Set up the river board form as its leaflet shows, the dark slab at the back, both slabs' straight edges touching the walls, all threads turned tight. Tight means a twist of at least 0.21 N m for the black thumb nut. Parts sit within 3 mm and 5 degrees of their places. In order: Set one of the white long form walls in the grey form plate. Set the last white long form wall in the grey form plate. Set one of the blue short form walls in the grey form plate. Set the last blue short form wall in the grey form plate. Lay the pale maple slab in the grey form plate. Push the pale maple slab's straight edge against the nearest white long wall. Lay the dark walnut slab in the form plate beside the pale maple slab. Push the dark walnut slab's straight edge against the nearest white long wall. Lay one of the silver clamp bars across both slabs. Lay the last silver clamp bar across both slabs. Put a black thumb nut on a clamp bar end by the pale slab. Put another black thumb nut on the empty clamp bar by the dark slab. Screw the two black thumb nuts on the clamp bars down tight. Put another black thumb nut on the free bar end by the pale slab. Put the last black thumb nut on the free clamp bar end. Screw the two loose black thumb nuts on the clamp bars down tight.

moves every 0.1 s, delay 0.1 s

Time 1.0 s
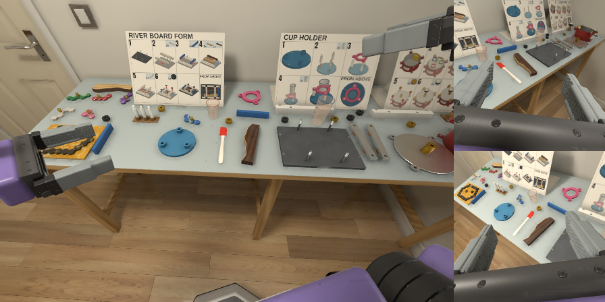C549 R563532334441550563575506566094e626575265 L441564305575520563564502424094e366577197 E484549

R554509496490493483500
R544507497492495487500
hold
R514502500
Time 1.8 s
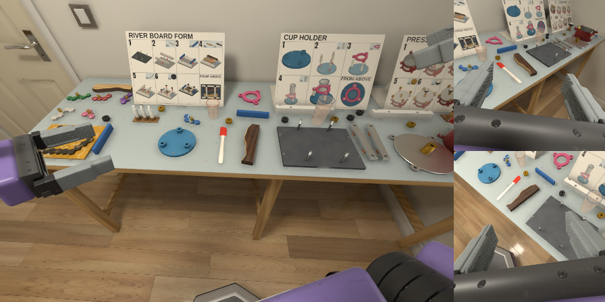C549 R582535332448569550569500572094e625571268 L441564305575520563564502424094e366577197 E484549

B500500502
B499500507
B497500514
B496500523
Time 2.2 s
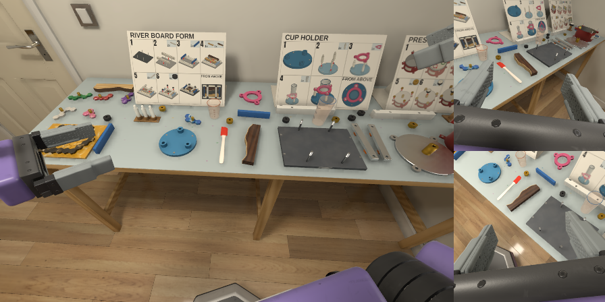C549 R582535332448569550569500572094e625571268 L441564305575520563564502424094e366576198 E484549

R499500500 B495500530
L499500499 B494500538
B492500544
L499500499 B491500551
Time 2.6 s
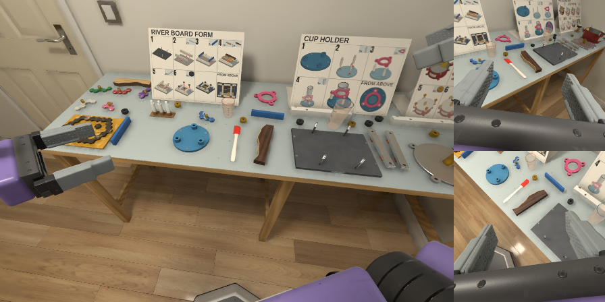C549 R582535333448569550569500572094e626571266 L441564305575520563564502424094e366577200 E484549

B490499557
R499499499 B490499563
R499500500 B489499568
B488499572
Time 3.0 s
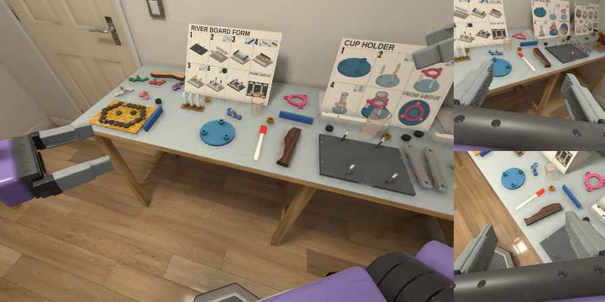C549 R582535333448569550569500572094e626571266 L441564305575520563564502424094e366577201 E484549

B486499577
B486499581
R499499499 B485499584
L499500499 B485499587
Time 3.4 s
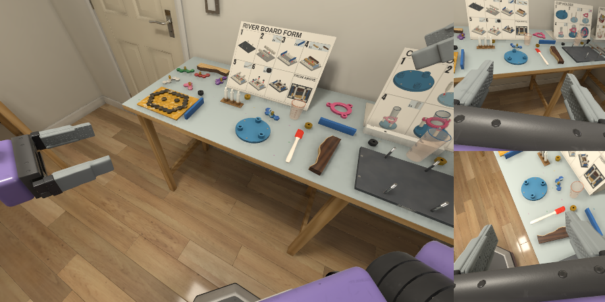C549 R582535333448569550569500572094e626571265 L441564305575520563564502424094e365577202 E484549

L499500500 B485499589
R500500500 B485499591
B484499592
B484498592
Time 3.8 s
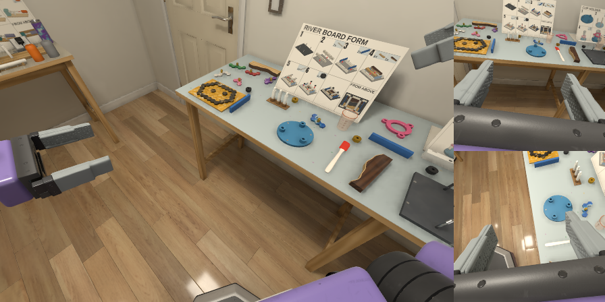C549 R581535333448569549569500572094e626570265 L441564305575520563564502424094e366577202 E484549

B484498592
B485498590
B485498587
B486499585
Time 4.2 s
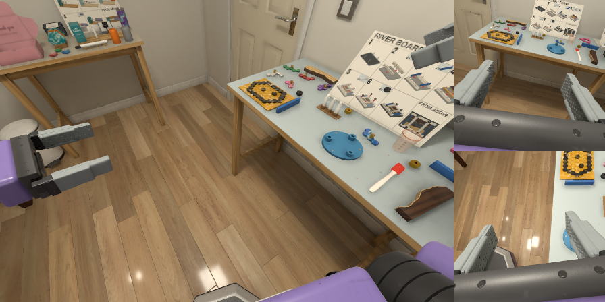C549 R581535333448569550569500572094e625571268 L441564305575520563564502424094e366577197 E484549

B486499582
B486499579
B487499576
B488499571
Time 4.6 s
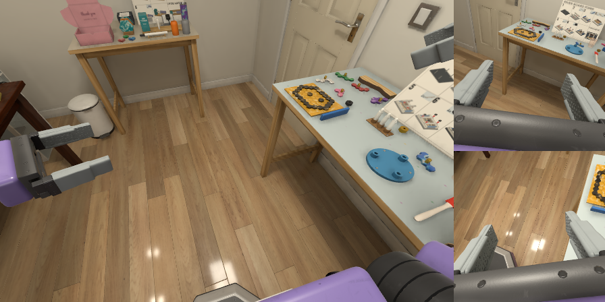C549 R581535333448570549569500572094e626571266 L441564305575520563564502424094e366577201 E484549

L501500500 B489499565
R501500500 L501500501 B490499559
B491499553
B492499547
